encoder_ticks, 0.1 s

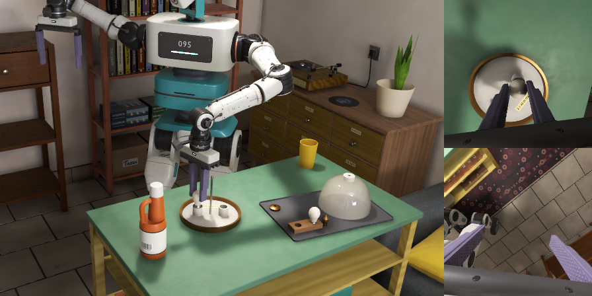R joints 30 112 -4 118 -60 104 -155, 279 -424 375, 0 0 -100, 0 -100 0, 128. L joints 87 28 -105 76 91 -73 -163, 540 171 79, 0 0 -100, -51 -86 0, 34. Torso joints 337. Base. Camera 1951 534 914, -89 -19 -42, -23 97 5
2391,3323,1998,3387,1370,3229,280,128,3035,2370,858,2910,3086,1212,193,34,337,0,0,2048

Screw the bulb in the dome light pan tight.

2390,3323,1999,3386,1370,3229,280,128,3034,2371,856,2913,3084,1212,197,28,337,0,0,2048
